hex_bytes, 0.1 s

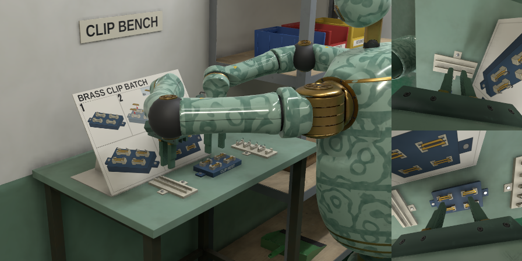R 60 594 1533, -1 100 0, 67 0 74, 52. L -76 578 1367, -1 100 1, -74 -1 67, 18. Base. Camera 661, 0 33 94, 100 0 0

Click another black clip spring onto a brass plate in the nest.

7C19187FA80080080085F800800800800800800D5F800800800
